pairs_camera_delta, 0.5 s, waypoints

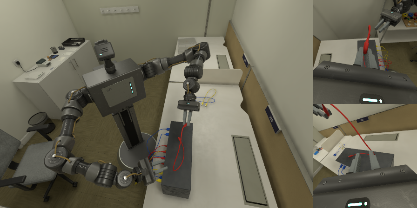R 36 314 750, 87 -11 47, 39 75 -54, 26. L 161 104 785, -16 98 -10, -89 -9 45, 11. Base. Camera 1127, -9 -70 -71

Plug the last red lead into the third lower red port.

R: position x=+1 y=-2 z=-64 rotation rx=+2.3 ry=-0.5 rz=-9.1 | L: position x=+18 y=+78 z=-35 rotation rx=-8.1 ry=+41.8 rz=-19.7 grip=-11 | base forward=+0 left=+0 turn_left=+0.1
